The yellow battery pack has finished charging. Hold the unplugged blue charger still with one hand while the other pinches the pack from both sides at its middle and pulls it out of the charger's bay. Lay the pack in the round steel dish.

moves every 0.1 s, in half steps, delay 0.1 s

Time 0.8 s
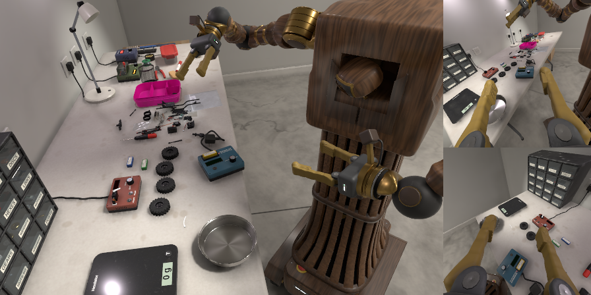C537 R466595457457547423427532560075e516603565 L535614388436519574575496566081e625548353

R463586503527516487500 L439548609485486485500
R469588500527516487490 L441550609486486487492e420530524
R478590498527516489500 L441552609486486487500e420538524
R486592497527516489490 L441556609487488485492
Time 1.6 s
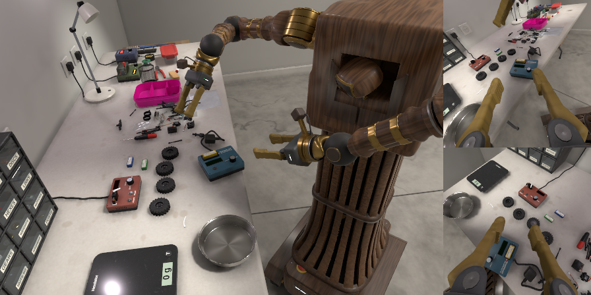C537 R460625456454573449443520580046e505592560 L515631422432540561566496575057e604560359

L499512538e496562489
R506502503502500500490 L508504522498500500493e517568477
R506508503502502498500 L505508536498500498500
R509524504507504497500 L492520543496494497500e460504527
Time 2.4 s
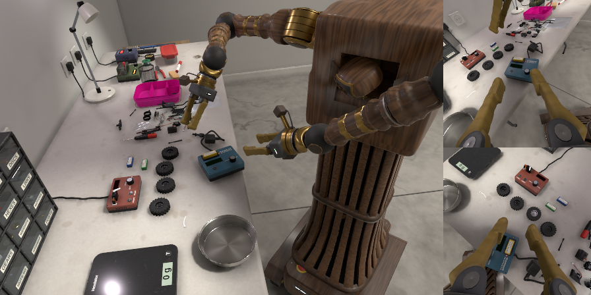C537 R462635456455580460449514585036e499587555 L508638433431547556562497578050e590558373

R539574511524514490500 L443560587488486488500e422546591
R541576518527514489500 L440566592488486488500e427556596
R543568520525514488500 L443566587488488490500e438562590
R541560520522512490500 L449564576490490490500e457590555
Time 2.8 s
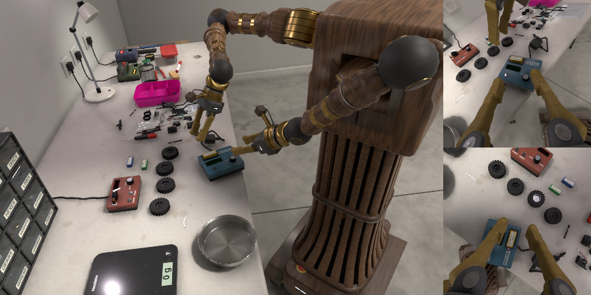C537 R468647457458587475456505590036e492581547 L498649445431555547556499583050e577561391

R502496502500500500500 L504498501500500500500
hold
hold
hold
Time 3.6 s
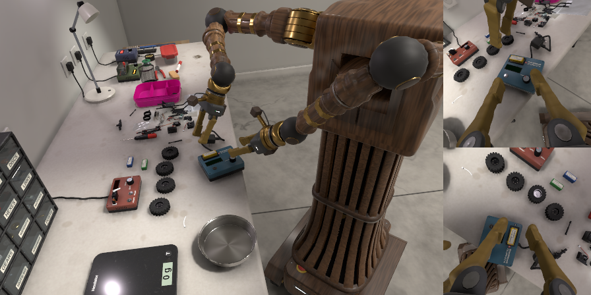C537 R468647457457587475456505590036e492581547 L498649444431555546555499583050e578561391

hold
hold
hold
Re481490472 L503494507e506528477
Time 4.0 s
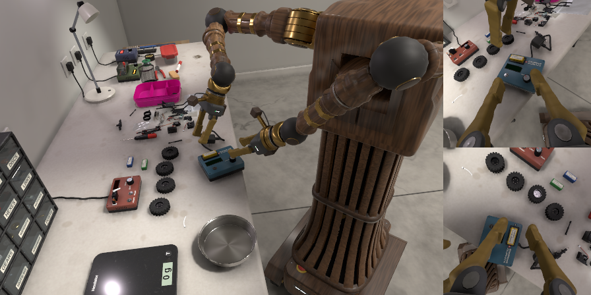C537 R468647457457587475456505590036e492581547 L498649444431555546555499583050e578561390

Re482498474 Le508528477
Re484506477 Le510530478
Re484510477 Le511532476
R502496502e484514477 Le513532476
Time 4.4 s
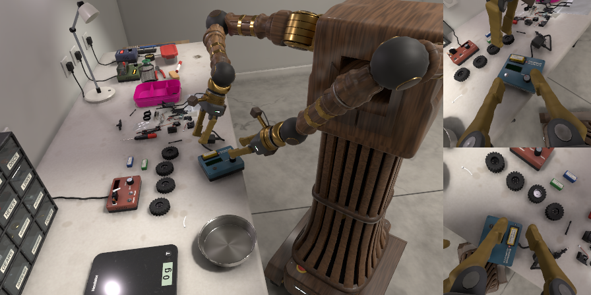C537 R468647457458587475456505590036e493584548 L498649444431555546555499583050e578562391

Re484518479 Le513534476
Re484522479 Le515536474
Re486524479 Le515536474
Re484526479 Le517538473
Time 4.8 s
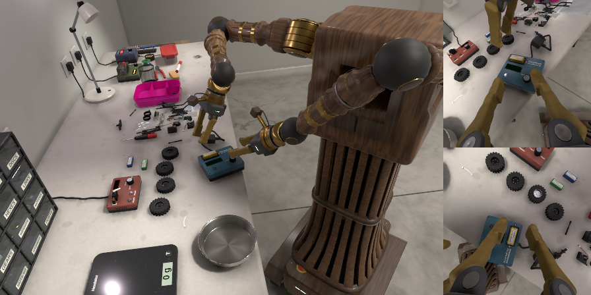C537 R468647457457587475456505590036e493591549 L498649444431555546555499583050e580562391

Re484528479 Le517540473
Re484530477 Le519542473
Re484530477 Le519544473
Re482530476 L503496505e519544473
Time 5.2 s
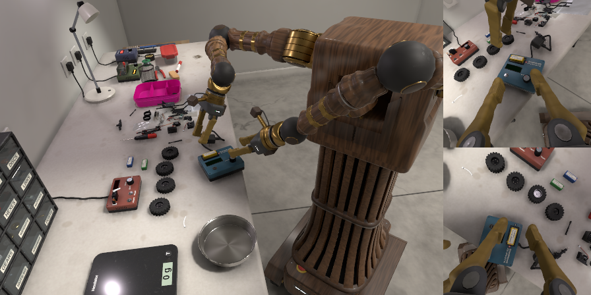C537 R468647457458587475456505590036e494599549 L498649444431555546555499583050e583564391

Re482528474 Le520546471
Re482526474 Le520548471
Re482524474 Le520550471
Re482524474 Le518550471
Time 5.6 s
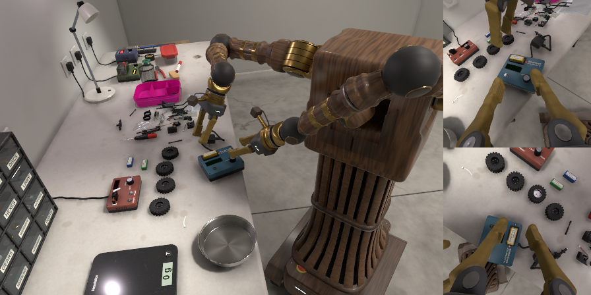C537 R468647457458587475456505590036e493607549 L498649444431555546555499584050e586567391

Re482522474 Le517552473
Re482520474 Le517552473
Re483520472 Le517554473
Re483520472 Le518556471
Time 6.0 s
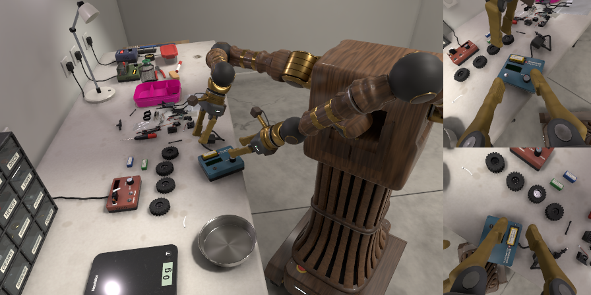C537 R468647457458587475456505590036e492614548 L498649444431555547555499583050e589571391

Re485520473 L503498505e516558470
Re484516475 Le514556470
Re486510475 Le510554471
Re488506477 Le507550473
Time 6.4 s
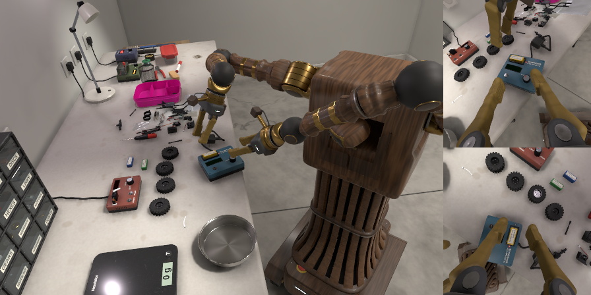C537 R468647457458587475456505590036e492619546 L498649444431555547555499583050e593575391

R502500502e488502477 L501498504e503546472
R502500502e490498480 Le499546471
Re490494480
L503500505
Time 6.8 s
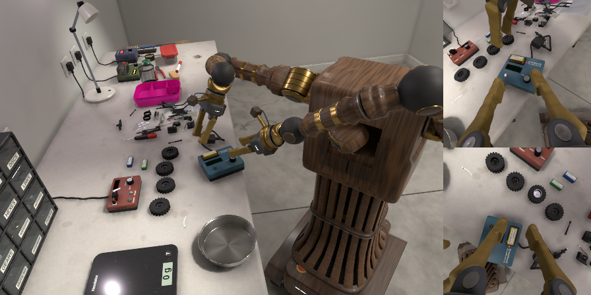C537 R468647457458587475456505590036e491622545 L498649444431555546555499583050e595578391

hold
hold
hold
L505500507
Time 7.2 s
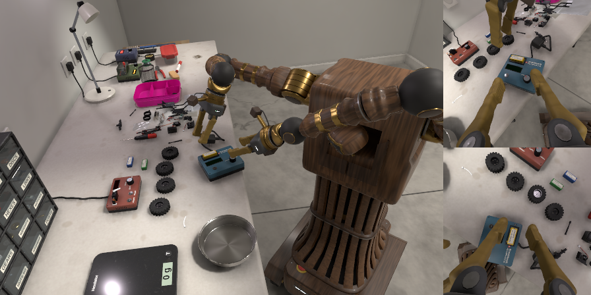C537 R468647457458587475456505590036e491622545 L498649444431555547555499583050e595578391

L509504516500504498500
L514508531499508496500
L518514546500514492500e478562455
L522518557500518490500e471578448
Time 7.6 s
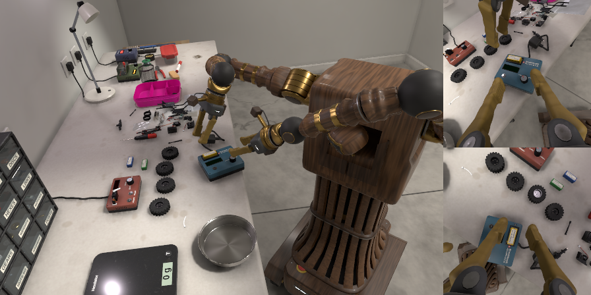C537 R468647457458587475456505590036e491622545 L499650447434557549558498581050e594580390

L519518559498518489500e469596439
L515512552498512491500e467608437
L503504537495506495500e470620435
L488496518494496501500e473626438
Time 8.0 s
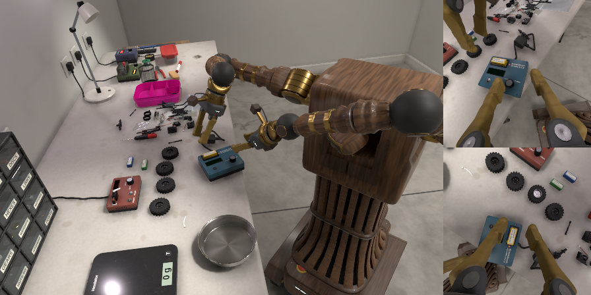C537 R468647457458587475456505590036e491622545 L501653456442561553565495576050e589590385

L476488499495488505500e476626447
L466482485497482507500e482614458
L466482477499480508500e486598469
L472486476499482508500e492574478
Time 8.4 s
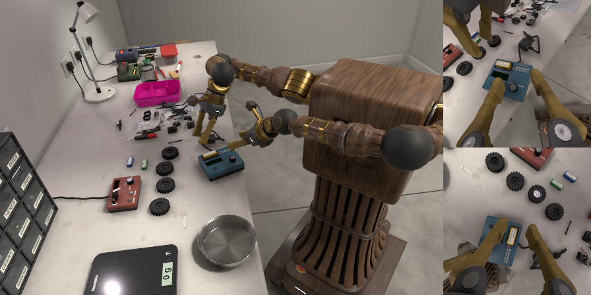C537 R468647457458587475456505590036e491622545 L496651454436561548559498581050e586606378

L481490482499486506500e494550487
L492494490e498530491
L498496498e500524492
Le499520494
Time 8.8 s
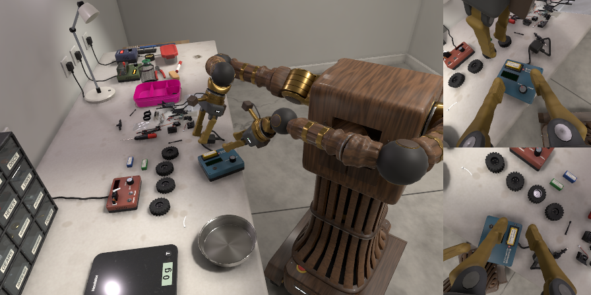C537 R468647457457587475456505590036e491622545 L493649452432559543554500584050e586610377

hold
hold
hold
hold
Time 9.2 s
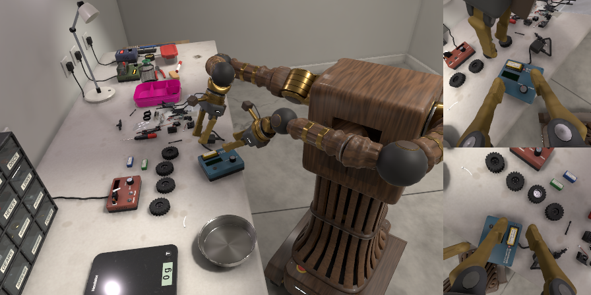C537 R468647457458587475456505590036e491622545 L493649451432559543554500584050e585611377

hold
L505500505
L507500505
hold
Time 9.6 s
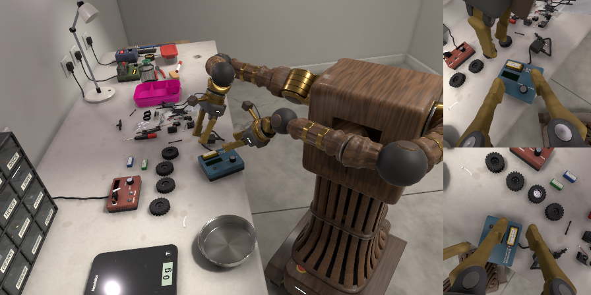C537 R468647457458587475456505590036e491622545 L494649452432559543554500584050e585611377

hold
hold
R513510507502502498494 L499514508
R522524512504502499487 L492528511
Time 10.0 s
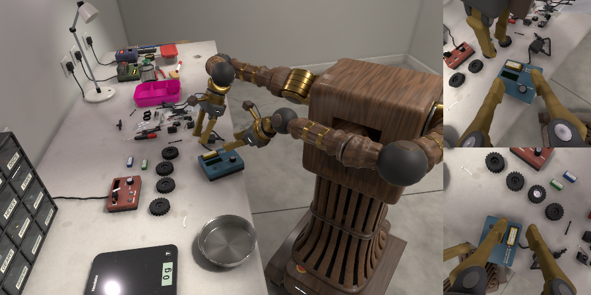C537 R469647457458587475456505590035e491622545 L494650452432559543554500584050e585611377

R528540515507504497500 L487544514
R526550515509504496500 L483552517
R521558510509504496500 L481554517502498500500
R511560506507504495500 L480554519
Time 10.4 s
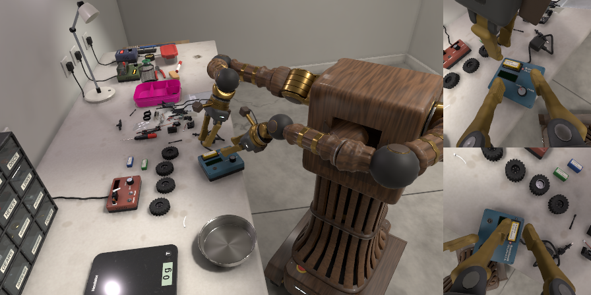C537 R472655459459589480458501591023e491624546 L491657454432559543554500584050e582616380

R505554505 L483548517
R502546502502502498500 L489542514
R502536502 L496534509
R502528502 L501524504
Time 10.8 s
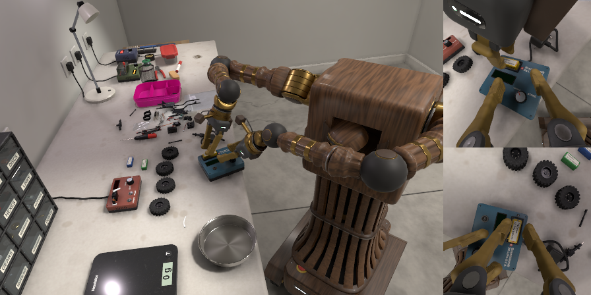C537 R473664459460590482460500592023e491625546 L488665456432559543553499585050e580621382

R502520502 L504520503
R502514502 L504516503
L504520503498500500500
L504524503
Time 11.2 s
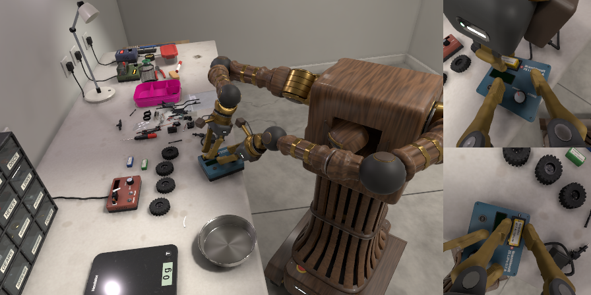C537 R473666459459590482460500592023e491625546 L488666456431558543553500585050e580623382

hold
R501504504500500498477
hold
hold
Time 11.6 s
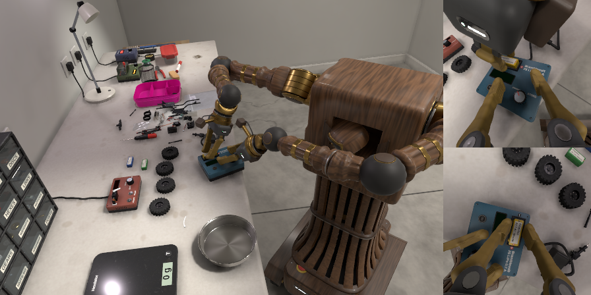C537 R473666459459589482460500592017e491625546 L488666456430557544553500585050e580623382

hold
hold
hold
R502498502
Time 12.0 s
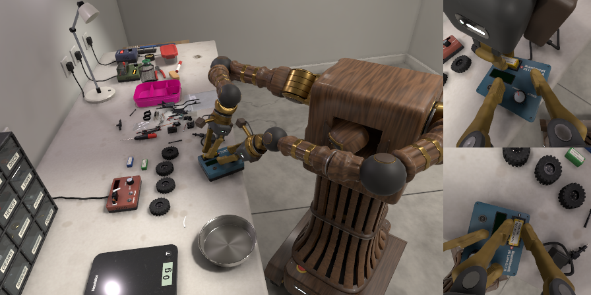C537 R473666459459590482460500592016e491626546 L488666456430557544553500585050e580623382

R502490502
R502482502
R502474502
R502462502
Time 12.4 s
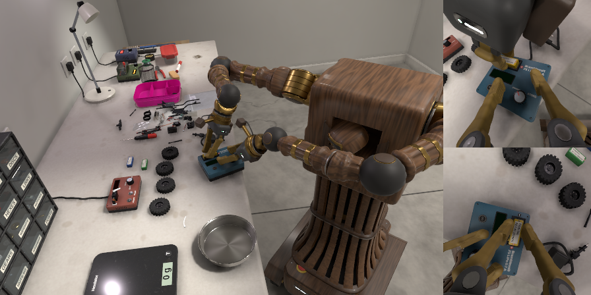C537 R473666459460590483460500592016e491625546 L488666456430557544553500585050e580623382

R502452502
R502450502
R501464504
R499478504
